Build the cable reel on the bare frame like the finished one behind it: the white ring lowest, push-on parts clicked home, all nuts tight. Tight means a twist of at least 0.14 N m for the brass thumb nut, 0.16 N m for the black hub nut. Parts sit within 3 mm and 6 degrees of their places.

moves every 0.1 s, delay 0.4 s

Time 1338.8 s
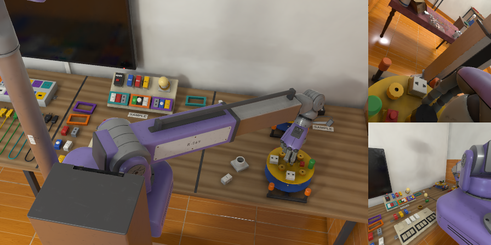C545 R599790493499600500441500419033t515523622i524571623m505571623r492528565l483531557e590735507

R499498499500434499500i500499500m500499500r500501505
R499499499500434499500r500501503l500501502
R499499499500434499500r500501503l500501502
R498499500501435499500r500502503l500501505
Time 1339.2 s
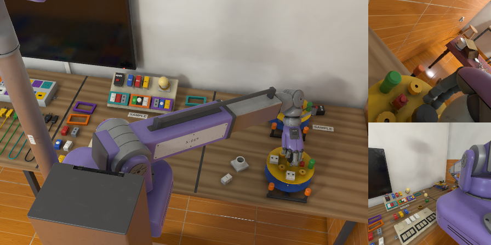C545 R599791493499600500514500401044t515518622i524577623m506578623r492529570l483531562e571735507

R499498500501436499500l500501505
R499498499501441499500
R500498499501446499500
R500499499502448499500
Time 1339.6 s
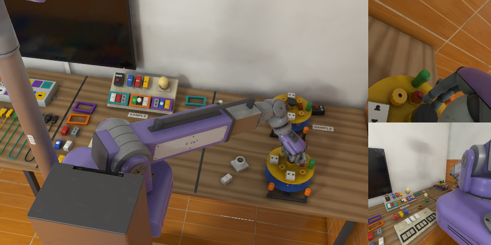C545 R599791493499600499584501446044t515518622i524577623m506577623r492530576l482532566e553734493

R501499499502448499500
R501498499502447499500
R501498500501444500500
R501498501501439500500
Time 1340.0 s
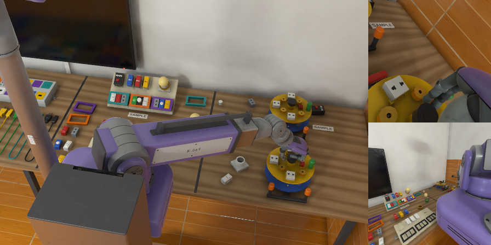C545 R598791493499600499598502522044t515518622i524577623m506577623r492532578l482532570e550734475

R501499501501434501500
R501499500502434501500
R500499500501433501500
R500498500501434501500
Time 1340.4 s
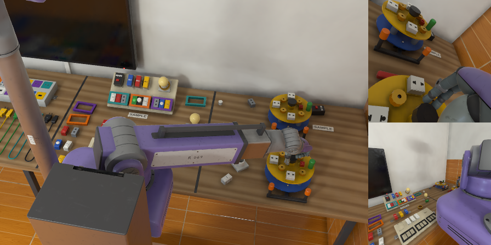C545 R598791493500600499561501579044t515518622i524577623m506577623r492532578l482532570e561734463

R500498500500433502500
R500498500500436502500
R500498501500454502500
R500498501500476501500
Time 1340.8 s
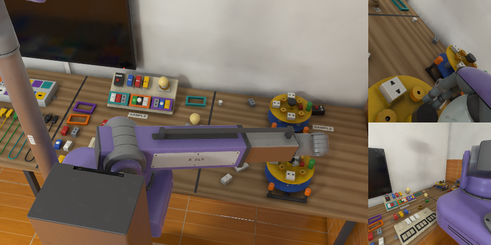C545 R599791493501600499491501600044t515518622i524577623m506577623r492532578l482532570e583735462

hold
hold
hold
R499500500499502501500t500503500i500497500m500498500
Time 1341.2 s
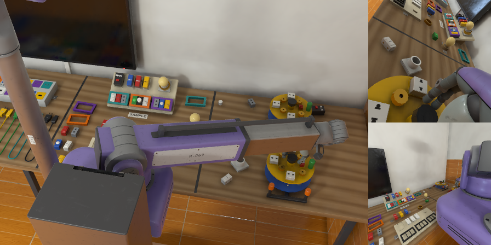C545 R599790493501600501416500555044t515518622i524577623m506577623r492532578l482532570e600735474

R499500500500503500500t500505500i500495500m500495500
R499500500500503500500i500495500
R499499499500503500500t500504500i500495500m500495500
R500499500500503500500t500504500i500495500m500495500
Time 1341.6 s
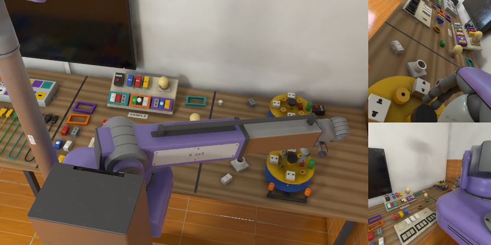C545 R599790493500600501413500549044t515518622i524577623m506577623r492532578l482532570e601735476

R500499500500503500500t500504500i500495500m500495500
R499499500500505500500t500504499i499497500m500498500
R499499500500511500500t501513496i498493498m500494497r500499496l501499498
R500500500500530500500t502522493i498489498m499489496l501499496
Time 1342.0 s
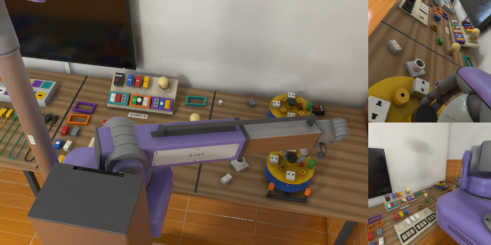C545 R599790493500600500415500553033t515523622i524571623m506571623r492532578l482532570e601735475

R500500500500549499500t503524492i498488497m499488496r500499496l502499496
R499499500500562499500t502524492i498486497m499487496r500499496l502499496
R499499500500565500500r500499496l502500496
R500499500501566500500r500499496l501499496
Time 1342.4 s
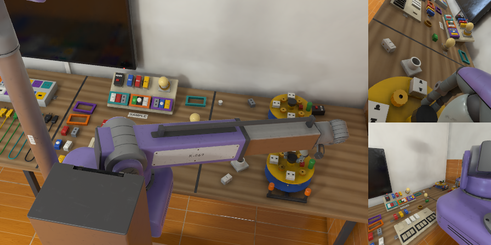C545 R599790493500600500421500562030t515524622i524570623m507570623r492531577l482532569e600735474

R500499499500567499500i499487497r500499496l501499496
R499499499500566499500r500499496l500499496
R499499499500565499500r500499496
R499499500500560499500r500499496
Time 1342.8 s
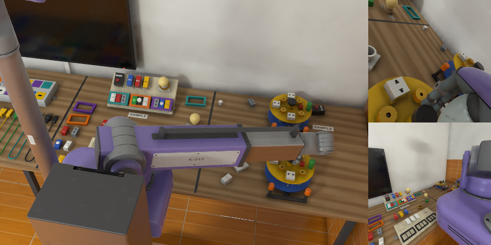C545 R599791493499600500489500599029t515525622i523569623m506569623r492530572l484531564e585735462

R499499500499555498500r500499496l501501499
R499499500499552499500
R499499500499551499500
R499499499499551499500m500486495r499500497l500501499
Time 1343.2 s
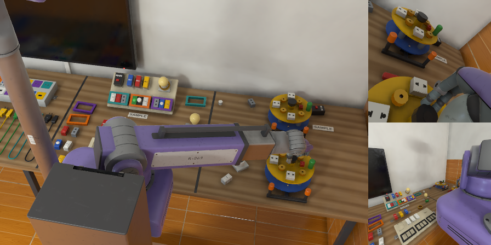C545 R599791493499600500561501579028t516526622i525569623m506570623r492529569l483530559e562734463

R499499499498555500500
R500499499498560500500
R500499499498566500500
R499499499498567500500
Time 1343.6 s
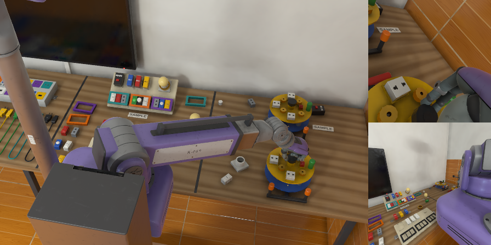C545 R599791494499600501599500513028t515526622i525569623m506570623r492528566l484530558e550734474

R499499499499567500500
R499499500499566500500
R499499499499566501500
R499499499500566501500
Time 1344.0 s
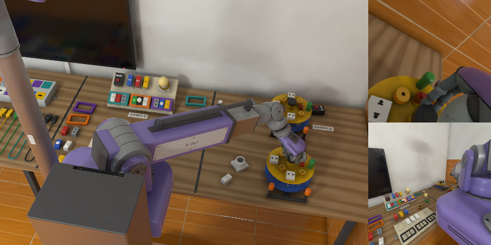C545 R599791493500600501579501438028t516526622i525569623m506570623r492528564l483531556e552734492

R498499499500567501500
R499499499500565501500t508523492i497487497m499488496r500501498
R501498499500546501500t512522492
R501498500500523501500t516522492
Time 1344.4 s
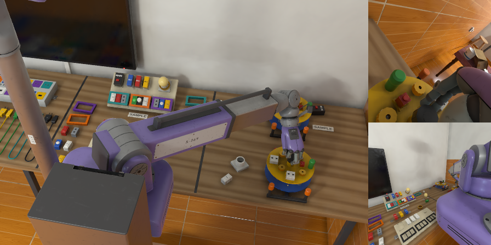C545 R599791493501600500504500400028t512526622i526568623m507570623r492528564l483531556e570735507

R500498500t520522492i496487497m500488495
hold
Rt521522492i496484496m500490496
Rt511513497i498490498m500496499r500500499
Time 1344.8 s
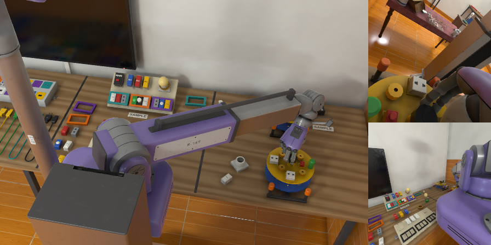C545 R598791493500600499437500422025t503528620i526567623m506568623r492529564l483531556e590736506

Rt500502500i501498500m500501501r500500499
Rt498500500i501500500m500502501r499500500l499500500
R503498498t499499499i501501500m500502500r499500500l499500500
Rm500501500r500500499l501500500
